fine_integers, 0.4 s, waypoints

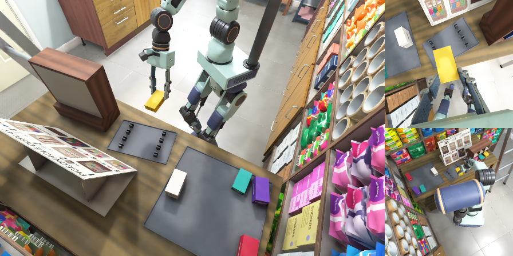R 430 108 1041, 20 23 -95, 50 -86 -10, 52. Base. Camera 669 684 1656, -35 -46 -82, -85 52 7
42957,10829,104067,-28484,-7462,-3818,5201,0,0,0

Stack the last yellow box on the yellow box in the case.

47703,-3857,105755,-28392,-8209,-4159,5007,2,-10,-1
